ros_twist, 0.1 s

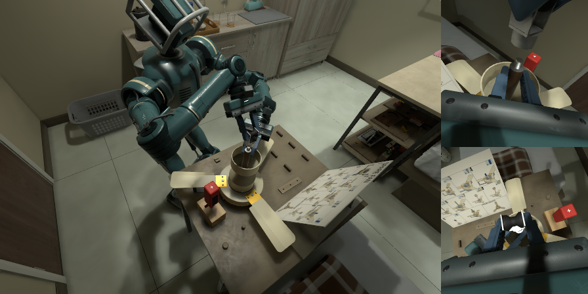R 470 -204 1140, 54 -37 -76, -57 -82 -1, 33. L 470 -197 1043, 4 -95 -31, -100 -4 0, 22. Base. Camera 558 -655 1607, -25 59 -77, 90 44 4

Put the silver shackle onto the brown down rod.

right_twist: {linear: {x: -0.008, y: -0.002, z: -0.004}, angular: {x: -0.03, y: -0.02, z: -0.05}}
right_gripper: {position: 0.000}
left_twist: {linear: {x: 0.000, y: 0.000, z: 0.000}, angular: {x: 0.00, y: 0.00, z: 0.00}}
left_gripper: {position: 0.000}
cmd_vel: {linear: {x: 0.000, y: 0.000}, angular: {z: 0.00}}
